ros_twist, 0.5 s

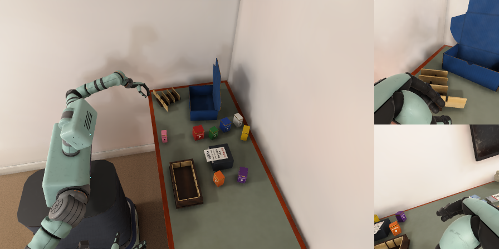R 313 -389 1040, 43 77 -46, 87 -49 0, 81, tips 13 -10 103, 18 89 104, 3 90 105. L 439 500 906, 43 -57 -70, -70 -70 14, 14, tips 12 -26 104, 18 -53 105, 4 -53 105. Base. Camera 452 -696 1956, 13 65 -75, 98 -20 0

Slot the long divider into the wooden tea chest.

right_twist: {linear: {x: 0.000, y: 0.001, z: 0.000}, angular: {x: 0.00, y: 0.00, z: 0.00}}
right_gripper: {position: 0.081}
right_thumb: {thumb_x: 0.000, thumb_y: 0.000, thumb_z: 0.000}
right_index: {index_x: 0.000, index_y: 0.000, index_z: 0.000}
right_middle: {middle_x: 0.000, middle_y: 0.000, middle_z: 0.000}
left_twist: {linear: {x: 0.032, y: 0.123, z: -0.016}, angular: {x: 0.46, y: 0.19, z: -0.46}}
left_gripper: {position: 0.014}
left_thumb: {thumb_x: 0.000, thumb_y: 0.000, thumb_z: 0.000}
left_index: {index_x: 0.000, index_y: 0.000, index_z: 0.000}
left_middle: {middle_x: 0.000, middle_y: 0.000, middle_z: 0.000}
cmd_vel: {linear: {x: 0.000, y: 0.000}, angular: {z: 0.000}}
